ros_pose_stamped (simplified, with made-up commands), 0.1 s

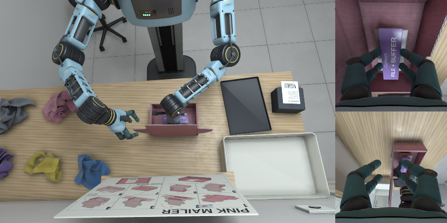R 586 -126 1028, 8 34 -94, -100 4 -7, 42, tips 19 -29 131, 19 29 131, -19 29 131, -19 -29 131. L 519 38 868, -1 0 -100, -100 4 1, 35, tips 19 25 130, 19 -27 131, -19 -26 131, -19 25 131. Base. Camera 745 79 1793, -27 -8 -96, 3 100 -9
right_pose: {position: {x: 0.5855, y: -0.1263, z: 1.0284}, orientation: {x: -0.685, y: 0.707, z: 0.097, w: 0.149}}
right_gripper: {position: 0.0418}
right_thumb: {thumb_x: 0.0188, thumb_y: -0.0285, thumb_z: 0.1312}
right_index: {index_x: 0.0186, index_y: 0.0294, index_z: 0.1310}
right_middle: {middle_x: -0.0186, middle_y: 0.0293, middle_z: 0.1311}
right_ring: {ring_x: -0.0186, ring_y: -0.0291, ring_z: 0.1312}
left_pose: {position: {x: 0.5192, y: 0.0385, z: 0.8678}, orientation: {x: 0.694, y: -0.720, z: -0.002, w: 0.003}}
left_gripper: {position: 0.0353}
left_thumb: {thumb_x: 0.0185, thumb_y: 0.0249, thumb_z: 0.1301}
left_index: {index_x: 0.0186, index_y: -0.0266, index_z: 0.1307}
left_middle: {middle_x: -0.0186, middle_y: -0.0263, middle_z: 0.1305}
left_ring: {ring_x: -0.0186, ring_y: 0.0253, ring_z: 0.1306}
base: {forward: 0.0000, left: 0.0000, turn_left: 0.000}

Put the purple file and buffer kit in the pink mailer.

right_pose: {position: {x: 0.5854, y: -0.1263, z: 1.0284}, orientation: {x: -0.685, y: 0.707, z: 0.096, w: 0.149}}
right_gripper: {position: 0.0423}
right_thumb: {thumb_x: 0.0188, thumb_y: -0.0287, thumb_z: 0.1312}
right_index: {index_x: 0.0186, index_y: 0.0299, index_z: 0.1317}
right_middle: {middle_x: -0.0186, middle_y: 0.0295, middle_z: 0.1310}
right_ring: {ring_x: -0.0186, ring_y: -0.0294, ring_z: 0.1312}
left_pose: {position: {x: 0.5191, y: 0.0384, z: 0.8501}, orientation: {x: 0.695, y: -0.719, z: 0.000, w: 0.002}}
left_gripper: {position: 0.0204}
left_thumb: {thumb_x: 0.0185, thumb_y: 0.0115, thumb_z: 0.1261}
left_index: {index_x: 0.0186, index_y: -0.0039, index_z: 0.1230}
left_middle: {middle_x: -0.0186, middle_y: -0.0037, middle_z: 0.1231}
left_ring: {ring_x: -0.0186, ring_y: 0.0037, ring_z: 0.1232}
